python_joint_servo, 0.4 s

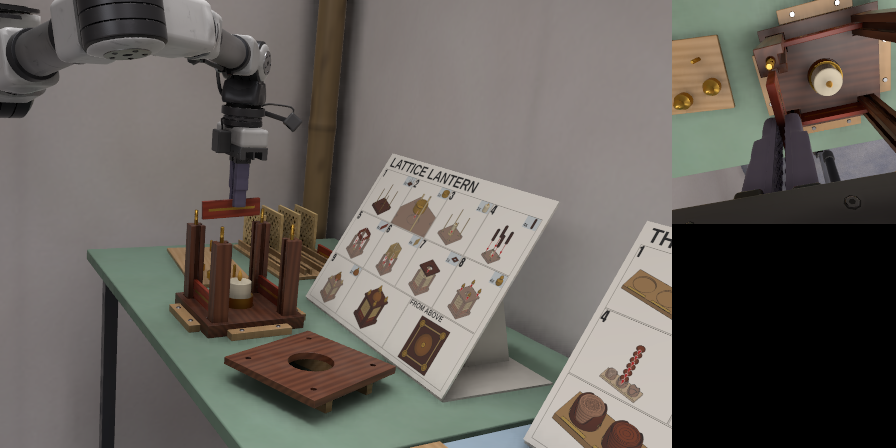R joints 77 106 -88 129 -76 82 50, 604 -73 182, 0 0 -100, 2 -100 0, 5. Torso joints 666. Base. Camera 160 -1197 420, 48 85 -22, 88 -47 9
arm.servo_j([1.346, 1.852, -1.527, 2.245, -1.320, 1.429, 0.869])
arm.gripper.move(0.005)
torso.move(0.666)
base.move(0.000, 0.000, 0.000)

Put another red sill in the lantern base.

arm.servo_j([1.344, 1.845, -1.544, 2.250, -1.338, 1.418, 0.873])
arm.gripper.move(0.000)
